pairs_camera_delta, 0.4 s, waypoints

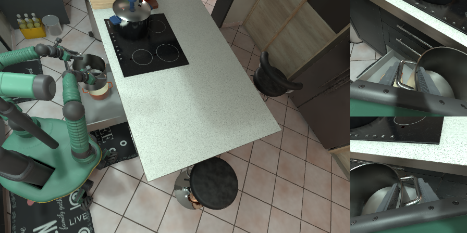R -513 -276 1335, 36 -17 92, 74 65 -16, 50. L -693 -437 1374, 36 -17 92, 74 65 -17, 48. Base. Camera 1865, 18 -42 -89

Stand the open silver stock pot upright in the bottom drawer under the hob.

R: position x=-28 y=+67 z=+136 rotation rx=+0.4 ry=-0.5 rz=-0.6 grip=-9 | L: position x=-27 y=+67 z=+137 rotation rx=-0.2 ry=+0.6 rz=+0.7 grip=-8 | base forward=+0 left=+0 turn_left=+0.0
